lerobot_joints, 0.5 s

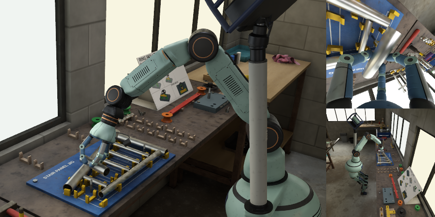R joints -25 26 99 39 35 -89, 459 343 940, 7 50 -86, 11 85 51, 30, tips 0 -29 147, 15 13 143, -15 13 143. Torso joints 239. Base. Camera -382 1378 1707, 45 -81 -38, -86 -51 7
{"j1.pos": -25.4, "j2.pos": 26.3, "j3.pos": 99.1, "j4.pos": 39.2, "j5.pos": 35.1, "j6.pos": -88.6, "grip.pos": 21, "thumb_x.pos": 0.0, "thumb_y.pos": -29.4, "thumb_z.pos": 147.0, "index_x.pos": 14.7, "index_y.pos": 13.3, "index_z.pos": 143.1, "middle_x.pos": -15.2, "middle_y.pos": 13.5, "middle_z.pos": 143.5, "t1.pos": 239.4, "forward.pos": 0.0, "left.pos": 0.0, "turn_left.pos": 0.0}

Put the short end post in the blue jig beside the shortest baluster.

{"j1.pos": -33.5, "j2.pos": 32.2, "j3.pos": 93.3, "j4.pos": 26.1, "j5.pos": 36.1, "j6.pos": -77.4, "grip.pos": 11, "thumb_x.pos": 0.0, "thumb_y.pos": -15.7, "thumb_z.pos": 142.3, "index_x.pos": 10.0, "index_y.pos": 5.8, "index_z.pos": 140.0, "middle_x.pos": -10.4, "middle_y.pos": 5.4, "middle_z.pos": 140.0, "t1.pos": 239.4, "forward.pos": 0.0, "left.pos": 0.1, "turn_left.pos": 0.0}
